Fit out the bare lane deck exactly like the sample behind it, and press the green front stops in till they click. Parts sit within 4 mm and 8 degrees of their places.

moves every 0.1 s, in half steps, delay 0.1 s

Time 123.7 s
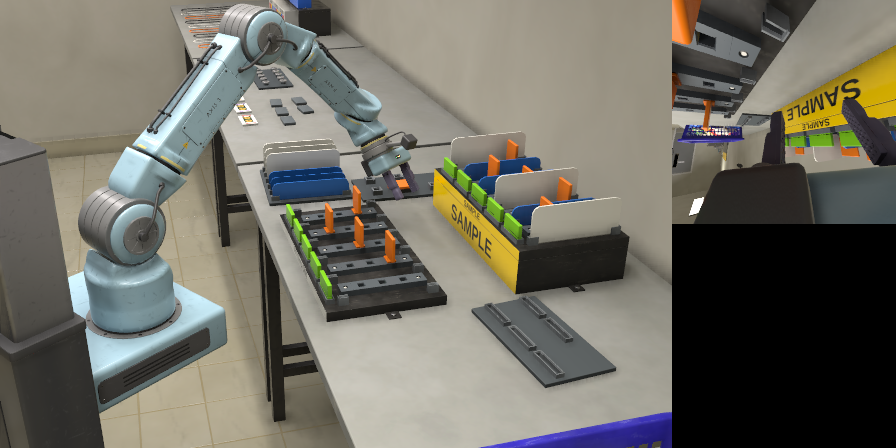C526 R533675647545584471544507589058e465586615

R519522632509438515500
R519522634511436515500
R518522627511440515500
R517520609509448513500
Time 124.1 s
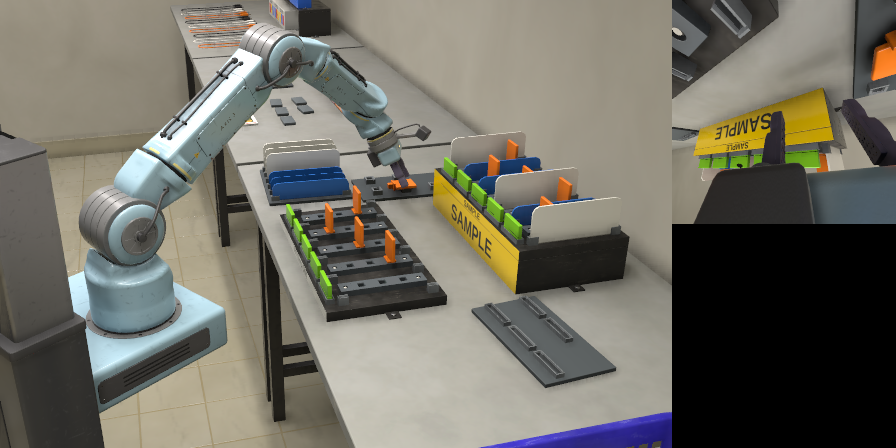C526 R537679676543590498498503600058e474599619

R512516585507458509500
R507508547506476504500
R503504516
hold
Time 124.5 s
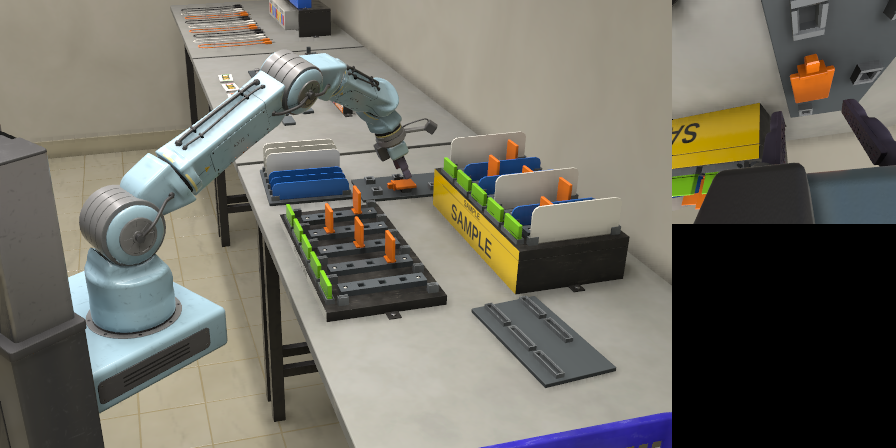C526 R539682691537592512473499596058e478608621

hold
R493520508498500504500
R487536513496502506500
R489544515496502504500
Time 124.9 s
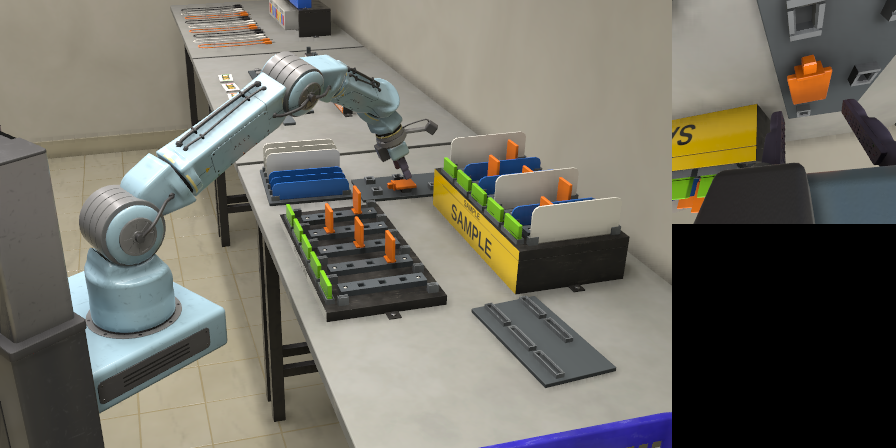C526 R538685692535593511473499596058e478611623

R497536508
R500522502
hold
hold
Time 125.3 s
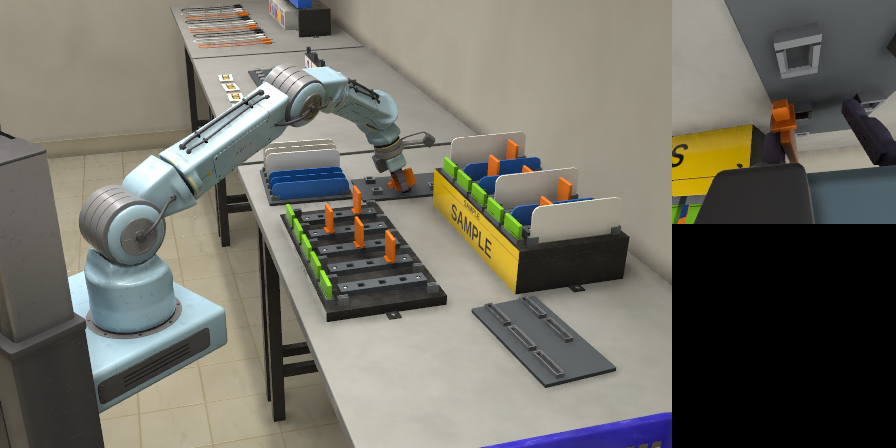C526 R538691693535593509474500597058e479614625

R498500502500500500460
R498500502500500500460
R498500504500500500460
R500500504502500500460
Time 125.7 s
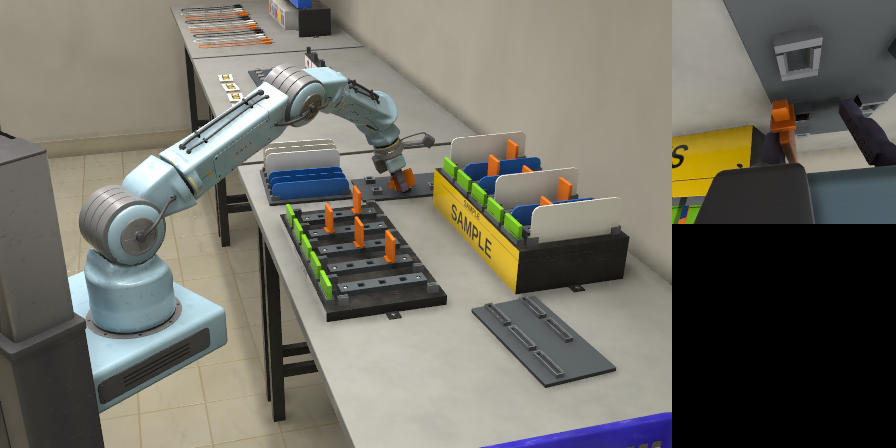C526 R537691693535593509474500597045e478614625

R500500502502498500462
hold
hold
hold
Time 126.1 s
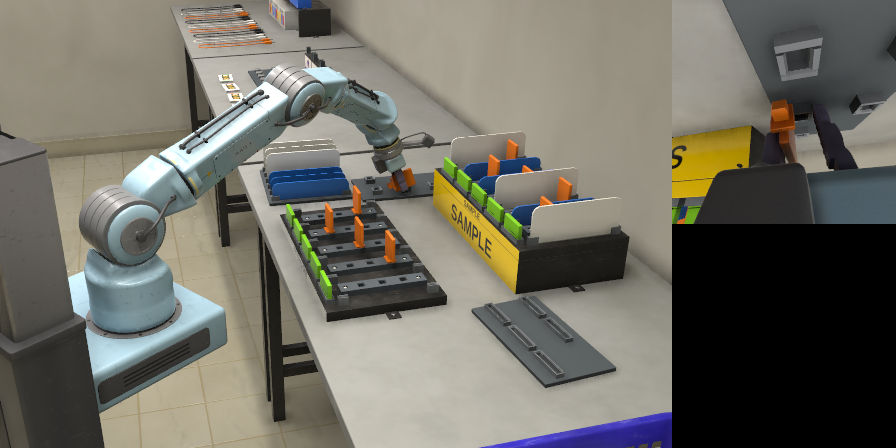C526 R537691694535593510474500597029e479614625

hold
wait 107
R500500500500500500510
R500500500500500500506
hold
